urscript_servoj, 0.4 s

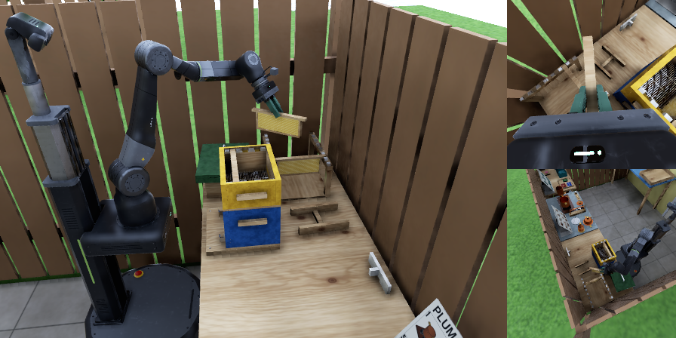R joints -35 30 70 -35 69 -102, 628 192 387, 50 -31 -81, -54 -84 -1, 19. Torso joints 384. Base. Camera 483 -1147 948, 3 85 -52, 100 -5 -3
servoj([-0.6181, 0.5199, 1.2232, -0.6141, 1.2001, -1.7852])
rq_move(210)
set_torso([0.384])
set_base([0.000, 0.000, 0.0000])

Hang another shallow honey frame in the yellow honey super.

servoj([-0.5685, 0.4383, 1.2938, -0.6326, 1.3467, -1.5976])
rq_move(254)
